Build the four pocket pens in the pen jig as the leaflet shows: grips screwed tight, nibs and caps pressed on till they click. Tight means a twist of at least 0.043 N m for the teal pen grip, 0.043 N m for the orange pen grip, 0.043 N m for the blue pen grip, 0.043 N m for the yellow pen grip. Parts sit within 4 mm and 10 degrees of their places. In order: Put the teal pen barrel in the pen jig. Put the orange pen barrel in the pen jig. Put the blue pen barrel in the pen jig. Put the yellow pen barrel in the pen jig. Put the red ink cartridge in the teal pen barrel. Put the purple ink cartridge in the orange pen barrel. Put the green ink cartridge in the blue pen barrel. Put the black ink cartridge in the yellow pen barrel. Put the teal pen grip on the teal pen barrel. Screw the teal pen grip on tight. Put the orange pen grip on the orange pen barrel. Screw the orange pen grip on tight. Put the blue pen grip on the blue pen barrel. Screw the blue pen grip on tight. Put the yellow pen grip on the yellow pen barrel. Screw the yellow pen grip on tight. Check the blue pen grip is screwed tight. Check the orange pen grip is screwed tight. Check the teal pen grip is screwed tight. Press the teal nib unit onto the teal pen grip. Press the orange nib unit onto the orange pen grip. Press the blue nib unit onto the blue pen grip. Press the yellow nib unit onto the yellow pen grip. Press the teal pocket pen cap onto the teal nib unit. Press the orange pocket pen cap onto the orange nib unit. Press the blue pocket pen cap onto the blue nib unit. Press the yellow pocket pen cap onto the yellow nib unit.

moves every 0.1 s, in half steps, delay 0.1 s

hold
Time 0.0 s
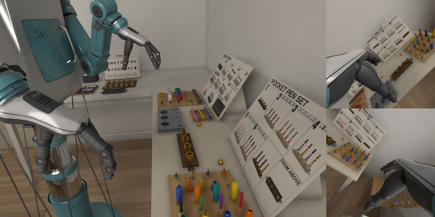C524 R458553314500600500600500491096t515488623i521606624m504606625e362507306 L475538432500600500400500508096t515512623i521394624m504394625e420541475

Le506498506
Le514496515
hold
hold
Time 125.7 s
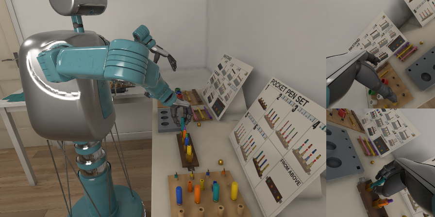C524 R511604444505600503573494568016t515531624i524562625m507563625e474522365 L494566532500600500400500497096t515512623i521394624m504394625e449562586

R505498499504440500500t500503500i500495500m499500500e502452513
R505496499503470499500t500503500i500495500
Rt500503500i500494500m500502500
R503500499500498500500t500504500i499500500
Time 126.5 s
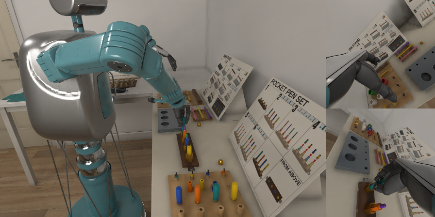C524 R512603444504600507551492586009t516535624i524556625m506561625e474515367 L494566532500600500400500497096t515512623i521394624m504394625e449562586

R499502502499532502500t500507498i499496499
R498502499498560499500t501509498i499495499m500496499
R501500498498586499500t501510497i499495498m500495498
R502498501501604498500t501511497i499494498m499494498e520564530
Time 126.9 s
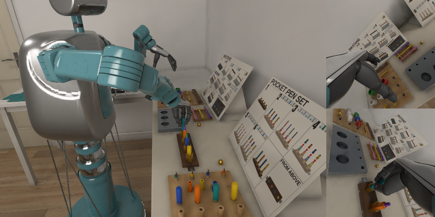C524 R511604445505600504581494558006t516537623i524555625m507561625e472529363 L494566532500600500400500497096t515512623i521394624m504394625e449562586

R503500502499610497500t501512496m499493497
R503500502499610497500t501513496i499494498
R503500499499610497500t501514495i498493497m500492496
R501500498498610499500e544518608
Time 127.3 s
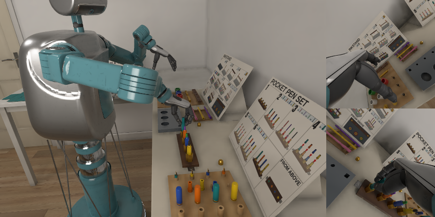C524 R512604445507600499598493480005t516537624i524553625m506561625e481540379 L494566532500600500400500497096t515512623i521394624m504394625e449562586

R501500498497608501500m500491497e540482615
R501500498496608500500e532460613
R501500498497608501500e521454604
R501500498497608501500e511456594
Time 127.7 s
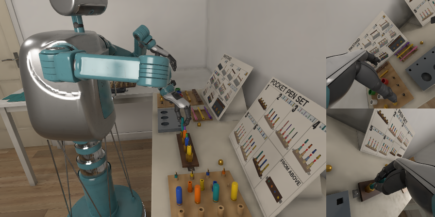C524 R512604445504600494553493415005t516537624i523553624m506561625e489533403 L494566532500600500400500497096t515512623i521394624m504394625e449562586

R502498497498610499500t500514495i499495499e502468580
R499500497498610499500e497486561
R498500496500608500500t501514495m499489495
R498500496502608501500
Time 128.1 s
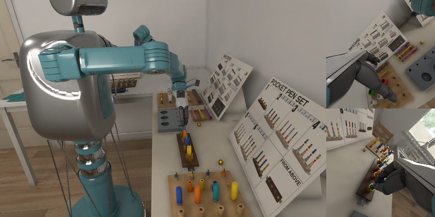C524 R513603445498600492474492404003t514538623i523549624m506562626e489531417 L494566532500600500400500497096t515512623i521394624m504394625e449562586

R498500496502608501500t502515495i500501500
R497500498500602500500
R497502498500586500500m500487494
R496502500502564501500
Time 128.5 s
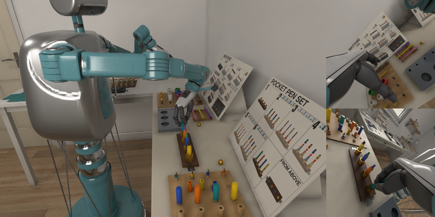C524 R513603444494600495416492446001t513538623i522546622m506562626e488537417 L494566532500600500400500497096t515512623i521394624m504394625e449562586

R496500500502534501500t505514495i501504502
Rt505515495i502506503
hold
Ri502507503m499485493
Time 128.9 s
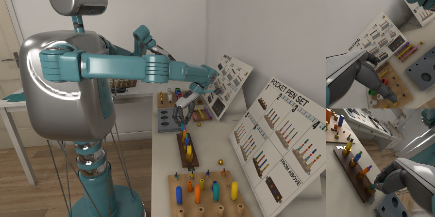C524 R513603444492600496409491460000t516539623i522545622m507562626e488538416 L494566532500600500400500497096t515512623i521394624m504394625e449562586

R496502502t501509497i501505502m499490496
Rt500502499i500501500m500498499
R496500502t500499500m500501500
Rt500499500i500502500m500501500
Rt500499500i501504501m500502500
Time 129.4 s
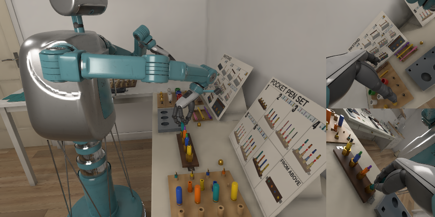C524 R513603444492600496409491460002t515537624i522544622m507564626e488538416 L494566532500600500400500497096t515512623i521394624m504394625e449562586

Rt500498500i501505501m500502500
Rt500493500i503515503m500506499
Rt500492500i503521503m500504499
Ri504525504m500501499
Ri502523504m500497500
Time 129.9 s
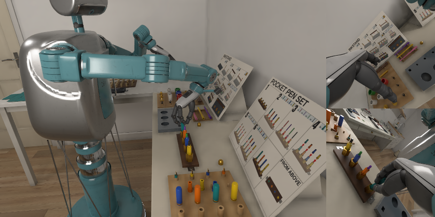C524 R513603445492600496409491460019t515530624i524559623m507569625e488538416 L494566532500600500400500497096t515512623i521394624m504394625e449562586

R501502498501500498500i499505502
Ri498497501
R500500500500478500500i499494500
R499502502500450500500
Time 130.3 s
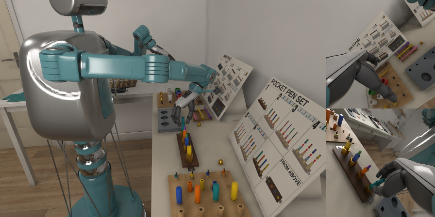C524 R513603445493600496410492458024t515528624i524568626m507566626e488538416 L494566532500600500400500497096t515512623i521394624m504394625e449562586

R501502503500424500500e500476516
R501500503500404500500
R499500502500394500500i500499500
R497500501500392500500
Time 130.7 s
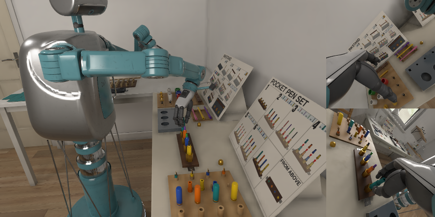C524 R513603445496600493451492413023t515528624i524566626m507566626e489532418 L494566532500600500400500497096t515512623i521394624m504394625e449562586

R497498501500392500500
R497498501500392500500
R496500500500394500500
R494502499501394503500
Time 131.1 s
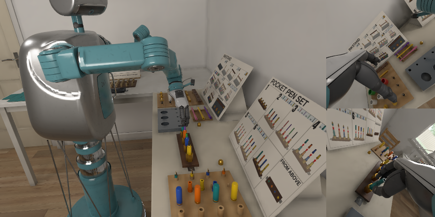C524 R513603445503600492530492405023t515528624i524566626m507566626e489523411 L494566532500600500400500497096t515512623i521394624m504394625e449562586

R497500498501392503500e495476433
R498500499502392501500
R499500497503394499500
R497500498502394501500e476476405
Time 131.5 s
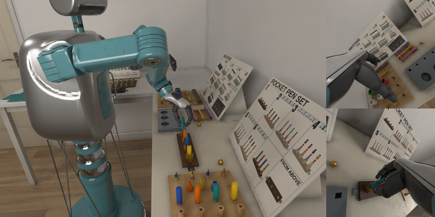C524 R512603445507600496590492456023t515528624i524566626m507566626e487516395 L494566532500600500400500497096t515512623i521394624m504394625e449562586

R497500498502392501500e463512380
R499500497502392501500i500497500m500498500e450540363
R501502494502394501500t500503501i500494500m500494500e442546377
R503502495502396501500i500494500e451518417
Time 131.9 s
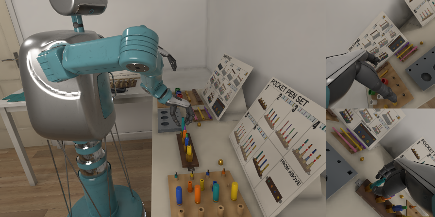C524 R511604445506600502593494535021t515528624i524564626m507565626e477521369 L494566532500600500400500497096t515512623i521394624m504394625e449562586

R505500496503408499500t500504501i500494500m500494500e473480463
R504500498503424499500t500505500i500494500m500499500e497454505
R505498499503454499500t500506499i500497499
Rt500507499i499499499
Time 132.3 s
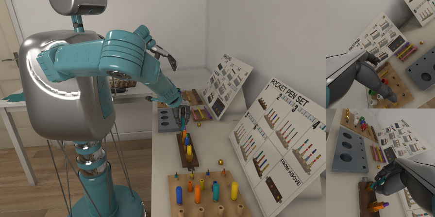C524 R512604444504600506555493584011t515533625i525558626m507561626e475515367 L494566532500600500400500497096t515512623i521394624m504394625e449562586

R503498499502498501500t500503499i499496499m500498499
Rt501506498i499493499m499495498
R502500501500500500500t501510497i498491498m499492497
Rt501514496i498491497m499492497
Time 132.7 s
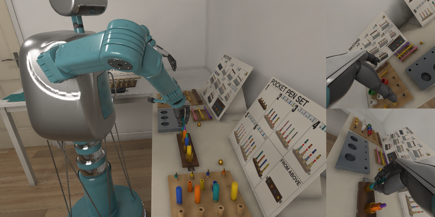C524 R512603444504600507552492585008t515535624i524556626m506560625e475513368 L494566532500600500400500497096t515512623i521394624m504394625e449562586

R496500502499518502500t502518493i498490496m500492496
R496502502499546502500t501515495i498492497m500494497
R500502500498574499500t501513496i498494498
R503498499499596497500t501514495i498493497m500492497
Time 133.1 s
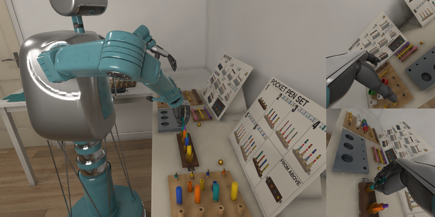C524 R511604445504600505570494571006t515536624i524555626m506559625e473526363 L494566532500600500400500497096t515512623i521394624m504394625e449562586

R503496502499608497500t503516494i498492496m500491496e531554546
R503498502499610497500t504516494i498491496m499489495
R503498499499610497500t506513496i498495498m499490496
R504498498498610499500t505511497i499499500m499491496e542532603
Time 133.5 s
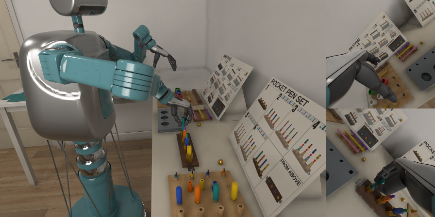C524 R512604445507600500600493501004t513537624i523551624m506561626e481537377 L494566532500600500400500497096t515512623i521394624m504394625e449562586

R502500497497610501500t505512496m500489495e541500613
R502500497497610501500t502514495i500499500e534472617
R500500496496610500500t500515495i500499500m499487494e524456611
R500500496496610500500t500515494i500501500m499486493e514454600
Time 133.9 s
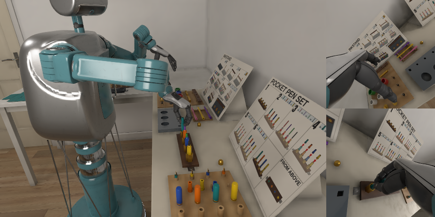C524 R513603446505600495569493428001t517539623i522548623m507561626e488534400 L494566532500600500400500497096t515512623i521394624m504394625e449562586

R499500495497610501500t499514495i500501500m499485493e506464586
R500500496499610502500e501484567
R498500496499608502500t498513495i501503502m498484493
R495500497500608500500e498516536
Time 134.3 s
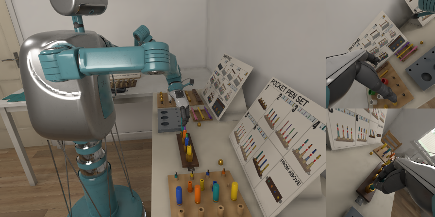C524 R513603445500600492494492400000t517539623i522548623m508561626e489531415 L494566532500600500400500497096t515512623i521394624m504394625e449562586

R496500500502610501500i499496498m498486493
R497500501502608501500
R498502499502596501500
R497500501502578501500i500499500m499485493
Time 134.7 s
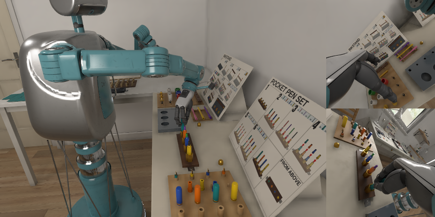C524 R513603444494600494425492435000t517539624i522546622m506561626e488536417 L494566532500600500400500497096t515512623i521394624m504394625e449562585

R496500502502550501500
hold
hold
Rt499514495m500487494
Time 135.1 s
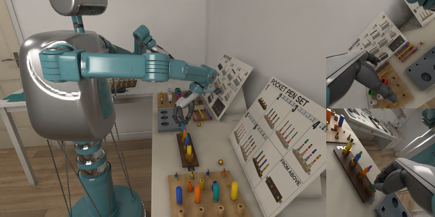C524 R513603444493600496409492460000t515538624i522545622m506561626e488537416 L494566532500600500400500497096t515512623i521394624m504394625e449562586

R497500505t500506498i500501500m500494498
Rt500499500m499500500
Rt500499500m500501500
R498500503t500499500i500503501m500502500
Rt500499500i501504501
Rt501497500i501506501m500503500
Rt501494500i502513502m500506499
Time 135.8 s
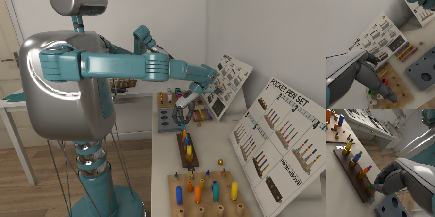C524 R513603444492600496409492460006t515534624i522546621m505564626e488537416 L494566532500600500400500497096t515512623i521394624m504394625e449562586

Ri503519503m501504499
Rt500496500i503524504m501501499
R496502502501498498500i501524504m501498500
R500500500500476500500i499508502m500498500
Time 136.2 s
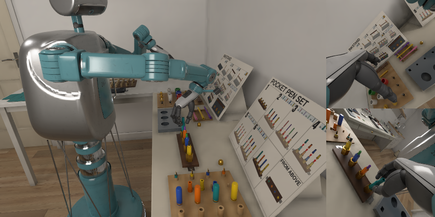C524 R512603445493600496409492459025t516529624i525570625m507567625e488537416 L494566532500600500400500497096t515512623i521394624m504394625e449562586

R502500501500448500500i499497501
R501500503500420500500i500493500
R499500502500402500500i500495500
R497500501500394500500e503460495
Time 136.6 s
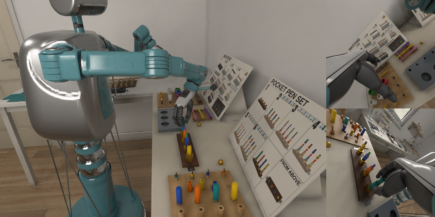C524 R513603445495600493444492418023t516528624i524567626m506566625e488533418 L494566532500600500400500497096t515512623i521394624m504394625e449562586

R497500501500392500500
R497500501500392500500
R497500501502394501500
R497500498502394501500
